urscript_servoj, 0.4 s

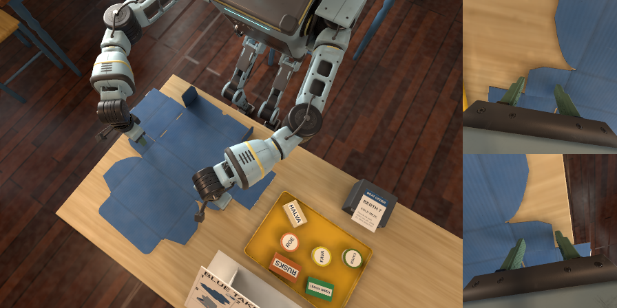R joints 117 20 -89 59 85 -89 42, 655 -173 30, 0 -4 -100, -6 -100 4, 60. L joints 114 17 -82 47 79 -90 26, 685 204 29, 1 4 -100, -6 -100 -4, 60. Torso joints 347. Base. Camera 776 349 946, -26 -20 -94, -54 84 -2
servoj([2.0375, 0.3420, -1.5541, 1.0260, 1.4779, -1.5475, 0.7416]) # right
rq_move(115) # right
servoj([1.9974, 0.2943, -1.4364, 0.8151, 1.3781, -1.5742, 0.4518]) # left
rq_move(116) # left
set_torso([0.347])
set_base([0.000, 0.000, 0.0000])

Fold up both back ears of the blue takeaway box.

servoj([1.9946, 0.3720, -1.5055, 1.0375, 1.5088, -1.4883, 0.7190]) # right
rq_move(116) # right
servoj([1.9584, 0.3101, -1.3835, 0.8062, 1.4184, -1.5288, 0.4235]) # left
